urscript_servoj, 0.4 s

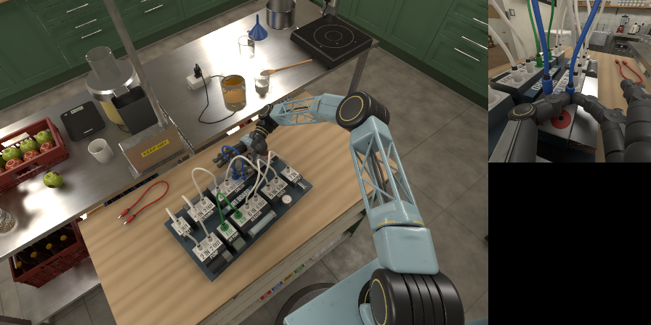R joints 33 84 42 67 14 87 -42, 727 80 67, -46 85 -26, 87 49 3, 1, tips 0 -11 172, 30 97 176, 0 13 176, -30 95 176. Torso joints 617. Base. Camera 121 306 1087, 51 -22 -83, -48 -87 -7
servoj([0.5687, 1.4661, 0.7252, 1.1629, 0.2404, 1.5190, -0.7363])
rq_move(253)
set_thumb([0.000, -0.011, 0.172])
set_index([0.030, 0.097, 0.176])
set_middle([0.000, 0.013, 0.176])
set_ring([-0.030, 0.095, 0.176])
set_torso([0.617])
set_base([0.000, 0.000, 0.0000])

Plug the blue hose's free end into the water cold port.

servoj([0.6097, 1.4205, 0.7309, 1.1979, 0.2388, 1.5390, -0.7464])
rq_move(223)
set_thumb([0.000, -0.024, 0.175])
set_index([0.030, 0.113, 0.167])
set_middle([0.000, 0.024, 0.177])
set_ring([-0.030, 0.112, 0.167])
set_base([0.000, 0.000, 0.0004])
